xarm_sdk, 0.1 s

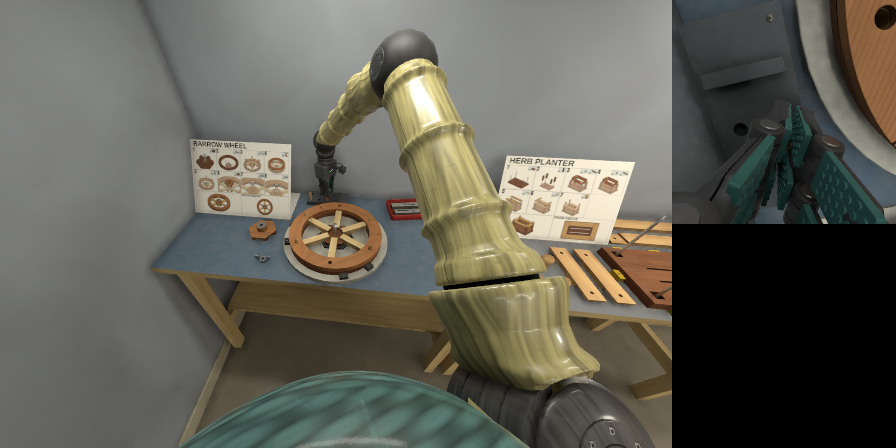R 916 -348 46, 0 -1 -100, -49 87 0, 3. Base. Head -24 43. Camera 127 -35 645, 67 -30 -68, -41 -91 0
arm.set_servo_cartesian([915.8, -347.8, 45.8, -179.8, -0.2, -150.7])
arm.set_gripper_position(25)
base.move(0.0, 0.0, 0.0)
head.move(-24.3, 42.9)

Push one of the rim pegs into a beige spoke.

arm.set_servo_cartesian([915.2, -347.9, 78.3, -179.7, -0.2, -150.7])
arm.set_gripper_position(0)
